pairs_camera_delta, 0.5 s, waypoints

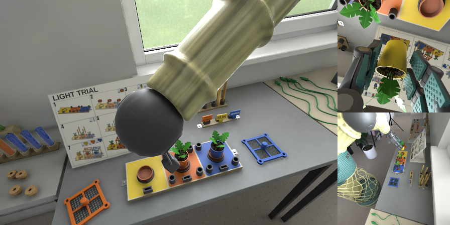R -38 61 437, -6 21 98, -97 21 -11, 46. Base. Camera 517, -8 -75 -66

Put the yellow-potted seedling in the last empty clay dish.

position x=-40 y=+91 z=+35 rotation rx=+0.5 ry=-1.7 rz=-0.8 grip=-1 | base forward=+0 left=+0 turn_left=+0.0
